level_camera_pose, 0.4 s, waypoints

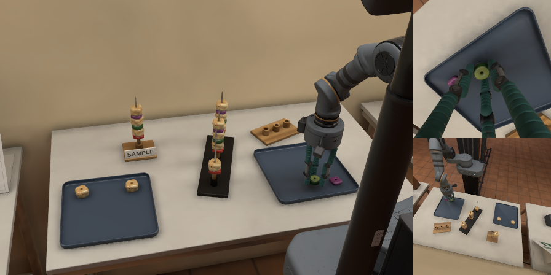R 333 904 1064, 0 100 0, -91 0 -41, 33. Base. Camera 939, 1 58 81, 100 -2 0
R583726516500600500409500459033 B500500500

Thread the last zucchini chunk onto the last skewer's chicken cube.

R571708516501600500409500460028
